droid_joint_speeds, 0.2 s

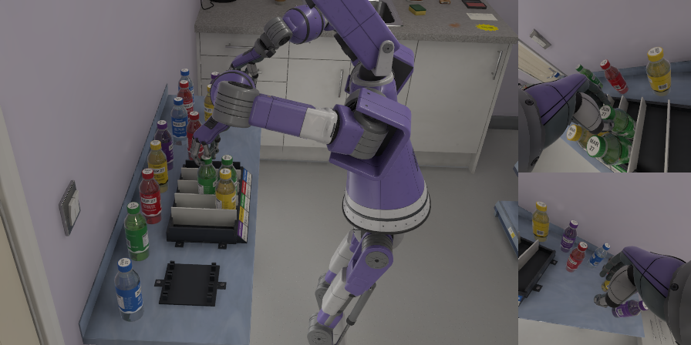R joints 121 71 -104 128 68 -71 62, 419 -241 243, 0 0 -100, 100 -1 0, 39, tips 15 20 125, 24 73 125, 6 74 125, -10 40 66. L joints 117 21 -114 109 76 -97 140, 439 90 173, 0 1 -100, -58 -81 -1, 28, tips 15 -25 124, 24 -68 125, 7 -68 125, -10 -43 55. Torso joints 533. Base. Camera 0 1376 1082, 18 -80 -58, -97 -23 3

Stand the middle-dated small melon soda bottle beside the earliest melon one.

[0.00, 0.00, 0.00, 0.00, 0.00, 0.00, 0.00, 0.60, 0.000, 0.000, 0.000, 0.000, 0.000, 0.000, 0.000, 0.000, 0.000, 0.000, 0.000, 0.000, -0.01, -0.01, 0.00, 0.00, 0.00, 0.00, 0.01, 0.65, -0.001, 0.019, 0.000, 0.000, -0.015, 0.000, 0.000, -0.014, 0.000, 0.000, 0.003, 0.008, 0.000, 0.000, 0.000, 0.00]
